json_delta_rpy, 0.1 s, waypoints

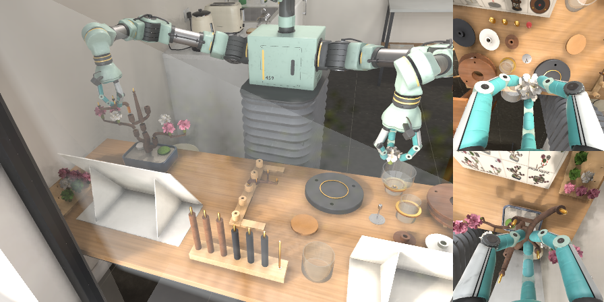R 506 -502 1061, 5 7 -100, -23 -97 -8, 8, tips 0 -14 146, 9 5 145, -9 5 144. L 477 433 1021, 0 0 -100, 65 -76 0, 34, tips 0 25 146, 23 -13 146, -21 -12 146. Base. Camera 1324 362 1577, -73 -38 -57, -41 91 -8

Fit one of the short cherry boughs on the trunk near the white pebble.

{"right": {"position": {"x": 0.6, "y": 0.9, "z": -11.6}, "rotation": {"roll": 0.1, "pitch": -0.2, "yaw": 0.1}, "grip": 0.10, "thumb": {"thumb_x": 1.0, "thumb_y": 28.0, "thumb_z": -19.0}, "index": {"index_x": -20.0, "index_y": -23.0, "index_z": -20.0}, "middle": {"middle_x": 14.1, "middle_y": -15.9, "middle_z": -12.0}}, "left": {"position": {"x": -0.3, "y": 0.6, "z": -0.4}, "rotation": {"roll": 0.2, "pitch": 0.1, "yaw": 0.0}, "grip": 0.13, "thumb": {"thumb_x": 1.0, "thumb_y": -12.6, "thumb_z": -5.3}, "index": {"index_x": -15.2, "index_y": 11.8, "index_z": -8.1}, "middle": {"middle_x": 11.2, "middle_y": 7.7, "middle_z": -5.1}}, "base": {"forward": -0.2, "left": 0.3, "turn_left": 0.1}}
